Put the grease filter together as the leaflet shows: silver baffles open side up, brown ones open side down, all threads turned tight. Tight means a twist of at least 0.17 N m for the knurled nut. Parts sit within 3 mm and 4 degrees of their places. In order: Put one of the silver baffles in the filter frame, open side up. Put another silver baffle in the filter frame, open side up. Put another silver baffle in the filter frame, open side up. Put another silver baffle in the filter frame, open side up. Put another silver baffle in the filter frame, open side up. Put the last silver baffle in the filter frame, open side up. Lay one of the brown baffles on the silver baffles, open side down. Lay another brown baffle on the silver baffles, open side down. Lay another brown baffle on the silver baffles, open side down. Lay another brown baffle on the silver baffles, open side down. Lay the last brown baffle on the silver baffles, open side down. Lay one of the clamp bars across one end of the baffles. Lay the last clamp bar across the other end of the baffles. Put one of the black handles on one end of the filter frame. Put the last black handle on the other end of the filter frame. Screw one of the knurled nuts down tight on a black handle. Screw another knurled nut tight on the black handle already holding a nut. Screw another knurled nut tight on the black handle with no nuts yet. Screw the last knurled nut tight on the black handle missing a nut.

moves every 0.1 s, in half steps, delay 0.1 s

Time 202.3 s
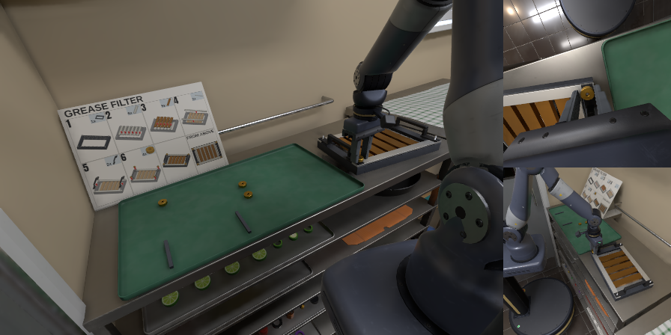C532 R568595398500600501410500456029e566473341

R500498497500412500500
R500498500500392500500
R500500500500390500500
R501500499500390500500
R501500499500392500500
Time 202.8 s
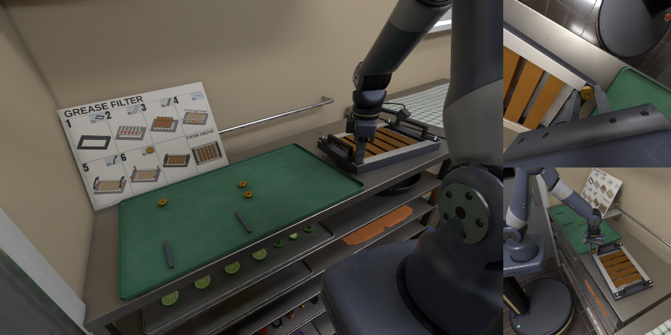C532 R568595398500600501474501403029e566473341

R501498499500388500500
R501498499500392500500
R501500499500392500500
R501500499500388500500
R500498500500390500500
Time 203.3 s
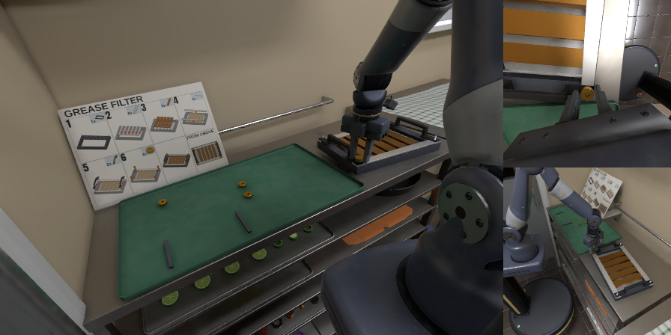C532 R568595398500600501579500438029e566473341

R500498500500392500500
R500500497500392500500
R500500497500390500500
R501498499500390500500
R500498500500390500500
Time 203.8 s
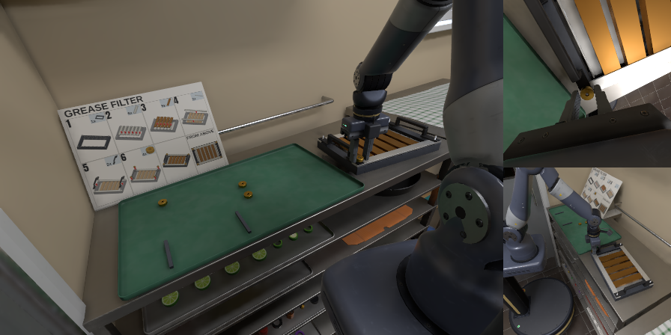C532 R568595398500600501597500526029e566473341

R500500500500388500500
R501500499500390500500
R501500499500390500500
R501498499500388500500
R501498499500390500500
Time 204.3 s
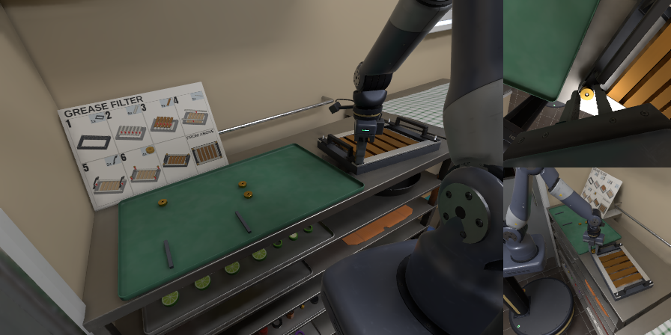C532 R568595398500600501525499597029e566473341

R501498499500392500500
R500500500500390500500
R500500500500388500500
R501500499500392500500
R500498497501396501500
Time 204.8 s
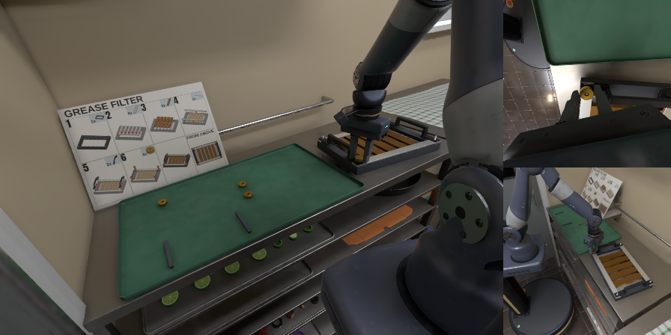C532 R568595398500600500429500570029e566473342

R500498497501438501500
R501498499500480500500
hold
R500500500500500500483
hold
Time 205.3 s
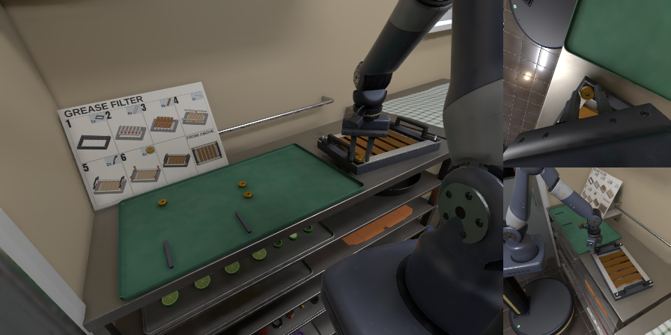C532 R568595398500600500408500538025e566473341

hold
hold
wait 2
R501500499500546500500
R501500499500592500500
R501500499500610500500
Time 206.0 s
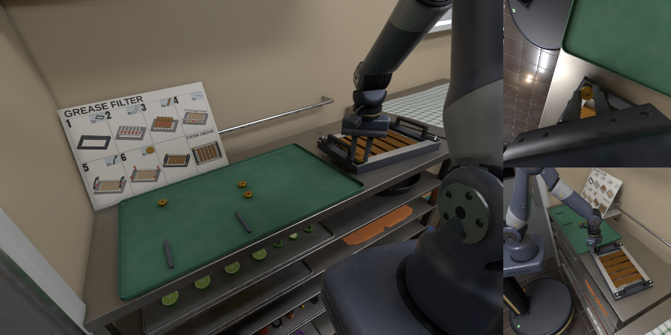C532 R568595398500600500414500551024e566473341

R501500499500610500500
R500500500500610500500
R500500500500612500500
R500500500500610500500
R500500500500608500500
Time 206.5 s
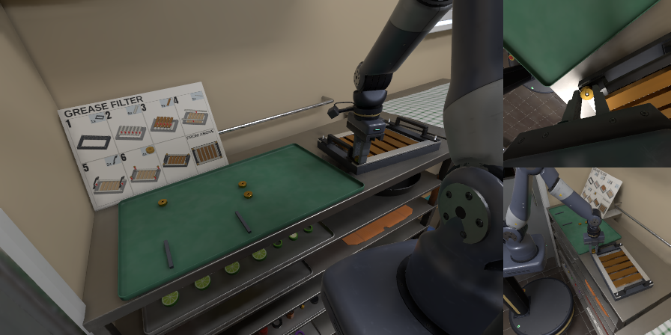C532 R568595398500600501502499600024e566473341

R500500500500610500500
R500500500500612500500
R500500500500610500500
R500500500500610500500
R500500500500610500500
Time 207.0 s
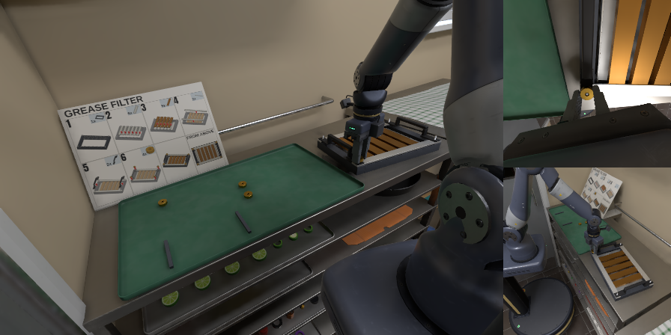C532 R568595398500600501587500549024e566473341

R500500500500612500500
R500500500500610500500
R500500500500610500500
R500500500500610500500
R501500499500608500500
